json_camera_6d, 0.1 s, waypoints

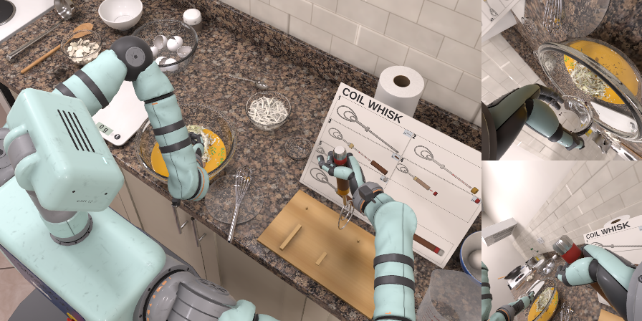R 159 4 1093, -92 -16 35, 34 -77 54, 0, tips 17 50 94, 19 33 59, 5 31 55. L -159 -44 1308, -67 -39 63, -74 35 -57, 64, tips 12 2 105, 18 -76 105, 3 -72 105. Base. Camera 1197, -2 -58 -81
{"right": {"position": [0.159, 0.004, 1.093], "rotation": [-0.184, -0.616, -0.766, 0.344, -0.770, 0.537], "gripper": 0.000, "thumb": [0.017, 0.050, 0.094], "index": [0.019, 0.033, 0.059], "middle": [0.005, 0.031, 0.055]}, "left": {"position": [-0.159, -0.044, 1.308], "rotation": [-0.003, 0.852, 0.524, -0.744, 0.348, -0.571], "gripper": 0.064, "thumb": [0.012, 0.002, 0.105], "index": [0.018, -0.076, 0.105], "middle": [0.003, -0.072, 0.105]}, "base": [0.000, 0.000, 0.000]}

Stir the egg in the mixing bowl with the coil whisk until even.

{"right": {"position": [0.159, 0.004, 1.093], "rotation": [-0.189, -0.617, -0.764, 0.344, -0.770, 0.537], "gripper": 0.000, "thumb": [0.021, 0.061, 0.087], "index": [0.018, 0.032, 0.055], "middle": [0.005, 0.035, 0.050]}, "left": {"position": [-0.159, -0.044, 1.308], "rotation": [0.001, 0.855, 0.519, -0.743, 0.348, -0.572], "gripper": 0.050, "thumb": [0.014, -0.023, 0.106], "index": [0.017, -0.056, 0.104], "middle": [0.003, -0.064, 0.104]}, "base": [0.000, 0.000, 0.000]}
